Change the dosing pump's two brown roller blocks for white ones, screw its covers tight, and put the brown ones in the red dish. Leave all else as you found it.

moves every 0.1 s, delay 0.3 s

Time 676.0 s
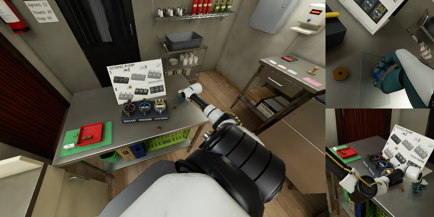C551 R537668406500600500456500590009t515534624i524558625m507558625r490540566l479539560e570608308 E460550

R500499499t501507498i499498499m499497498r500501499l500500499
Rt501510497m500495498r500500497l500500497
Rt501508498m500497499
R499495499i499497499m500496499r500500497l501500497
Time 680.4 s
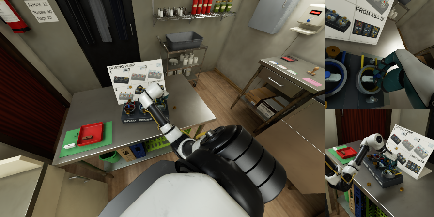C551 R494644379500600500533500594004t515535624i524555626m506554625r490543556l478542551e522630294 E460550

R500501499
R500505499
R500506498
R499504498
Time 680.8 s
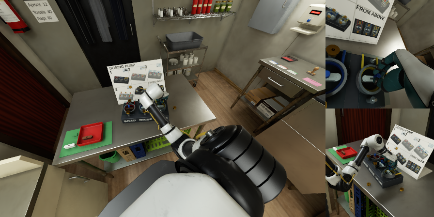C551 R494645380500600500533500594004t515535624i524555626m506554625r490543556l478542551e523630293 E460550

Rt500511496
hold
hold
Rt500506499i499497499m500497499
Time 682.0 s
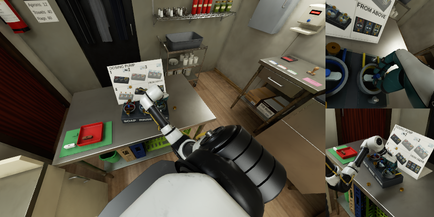C551 R494646379500600500533500594014t515530625i524559626m506559626r490543556l478542551e523630293 E460550

R534494510500475500500
R532499509500475500500r500499505
R529505508500473500500r500500502
R527512508500470501500
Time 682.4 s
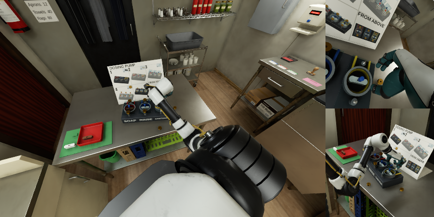C551 R503639383500600500511500599043t515518624i524576626m506576625r490541561l479539556e542626300 E460550

R525518508500468501500
R519526506500469501500
R513532505500470501500
R508530504500475501500
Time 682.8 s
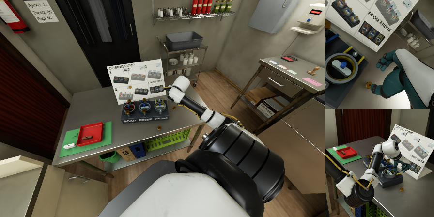C551 R515641387501600500472500596042t515518624i524576626m506576625r490540566l479539559e576606304 E460550

R505525503500481501500
R504519501500486500500
R502512500501490500500
R501505499
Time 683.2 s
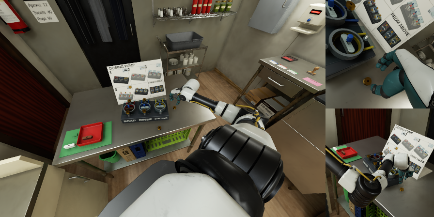C551 R521653389500600499435501576042t515518624i524576626m506576625r490540566l479539559e584596306 E460550

R500501499
R499499499500500500500
hold
hold
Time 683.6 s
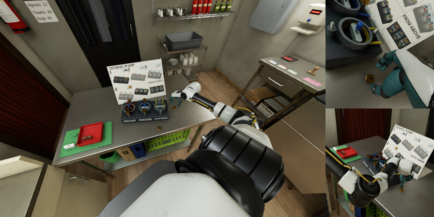C551 R523659389500600500425500566042t515518624i524576626m506576625r490540566l479539559e582599306 E460550

R499508499
R499517499500499500500
R499521499
R499517499
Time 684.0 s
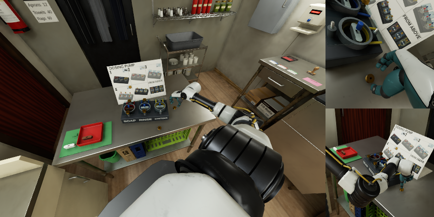C551 R523660389500600500425500566042t515518624i524576626m506576625r490540566l479539559e582599306 E460550

R499513499
R499509499
R499504499
hold
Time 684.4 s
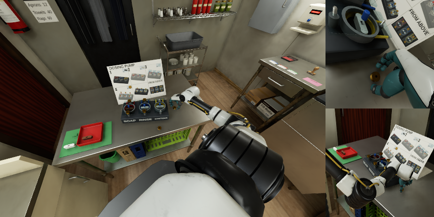C551 R523668389500600500424500565042t515518624i524576626m506576625r490540566l479539559e577606304 E460550

hold
Rt500506500i500493500m500494500
Rt500512500i500487500m500488500
Rt500512500i500487500m500488500
Rt500510500i500493500m500493500
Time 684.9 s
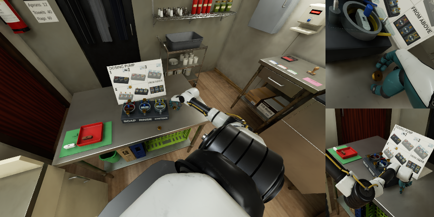C551 R523670389500600500424500565042t515518624i524575626m506576625r490540566l479539559e575608303 E460550

Rt500501500m500495500
Rt501506498i499495498m500498499
Rt502514495i499491497m500494497r500500497l500500498
hold
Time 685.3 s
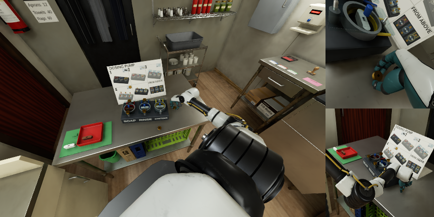C551 R523670389500600500424500565021t515528625i524564626m506564626r490540566l479539559e575608303 E460550

Rr500500497l501500497
R499494499t502514496i498491497m499494498r500500497l501501497
R499489499r500500497
R499485499r500500497l500500498
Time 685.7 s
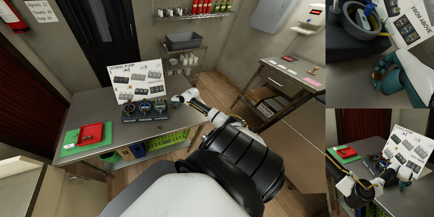C551 R523670389500600500424500565018t515529624i524563625m506562625r490540563l479539558e575608303 E460550

R499485500m500495498r500500497l500500498
R500486499
R499488499r500501497l500501498
R499492499
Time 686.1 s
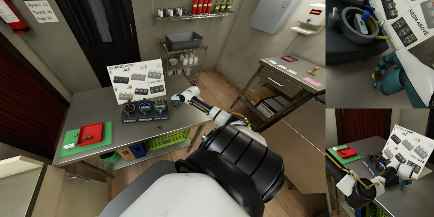C551 R522666389500600500424500565018t515529624i524563625m506562625r490540560l479540555e577605304 E460550

hold
Rr499501499l500501499
hold
R499496499500498500500
